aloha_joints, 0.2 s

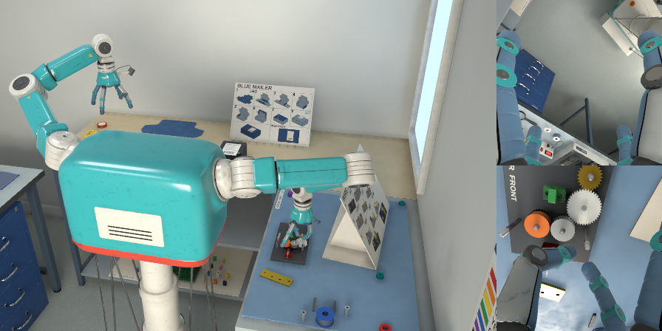R joints 49 88 -85 123 -110 55 -4, 306 -416 99, 2 -1 -100, -56 -83 0, 12, tips 0 -13 123, 94 0 111, 0 13 123, -94 0 111. L joints 91 73 -55 100 -69 112 -37, 416 308 486, 0 0 -100, 0 -100 0, 126, tips 0 73 123, 73 0 123, 0 -73 123, -73 0 123. Torso joints 602. Base. Camera -1098 -556 1175, 85 20 -49, 23 -97 0
[1.594, 1.268, -0.956, 1.742, -1.210, 1.959, -0.641, 1.00, 0.000, 0.073, 0.123, 0.073, 0.000, 0.123, 0.000, -0.073, 0.123, -0.073, 0.000, 0.123, 0.856, 1.543, -1.477, 2.139, -1.922, 0.967, -0.076, 0.10, 0.000, -0.013, 0.123, 0.094, 0.000, 0.111, 0.000, 0.013, 0.123, -0.094, 0.000, 0.111, 0.602, 0.000, 0.000, 0.000]

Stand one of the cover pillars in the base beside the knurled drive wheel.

[1.594, 1.267, -0.956, 1.741, -1.211, 1.959, -0.641, 1.00, 0.000, 0.073, 0.123, 0.073, 0.000, 0.123, 0.000, -0.073, 0.123, -0.073, 0.000, 0.123, 0.802, 1.609, -1.461, 2.172, -1.918, 0.944, 0.157, 0.10, 0.000, -0.013, 0.123, 0.097, 0.000, 0.108, 0.000, 0.013, 0.123, -0.096, 0.000, 0.109, 0.602, 0.000, 0.000, 0.000]
